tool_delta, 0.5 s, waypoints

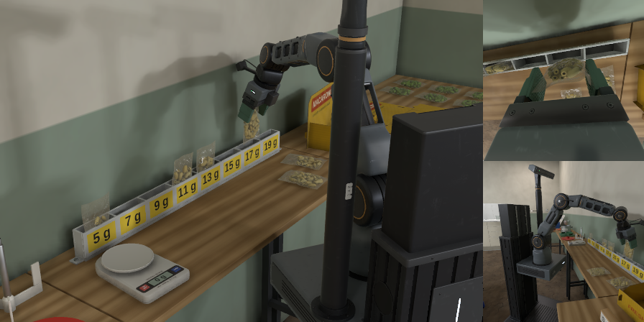R 33 587 1734, -33 92 23, 58 0 82, 68. Base. Camera 758, 0 39 92, 100 0 0

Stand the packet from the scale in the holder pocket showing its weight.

R481499564500508501499 B500500500
